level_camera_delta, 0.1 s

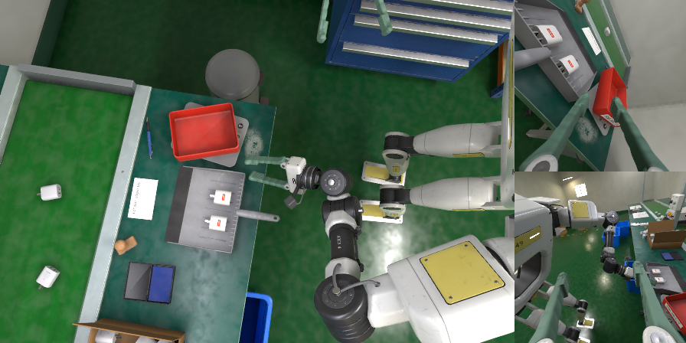R 206 707 445, 11 33 -94, -99 3 -11, 124. L -12 1045 222, -87 42 24, -19 -74 64, 42. Camera 1157, 0 98 20, 100 0 0

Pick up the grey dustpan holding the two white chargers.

R500500500 L504501496504498502500
